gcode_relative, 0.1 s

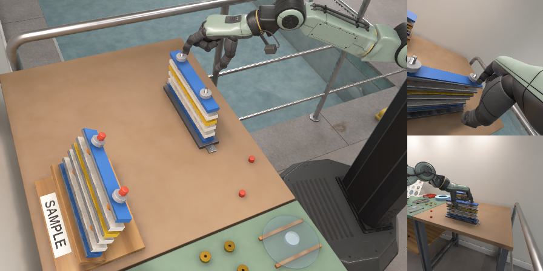R 618 -138 147, 32 -13 -94, 87 -34 35, 52, tips 19 9 149, 17 108 149, 8 52 89, -14 48 80. Base. Camera 851 693 812, -20 -63 -75, -98 20 9

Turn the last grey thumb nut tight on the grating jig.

G91 G1 X5.5 Y7.3 Z-0.3 A0.0 B0.0 C0.0 S49.0
M100 (index) -0.1 -1.0 0.1
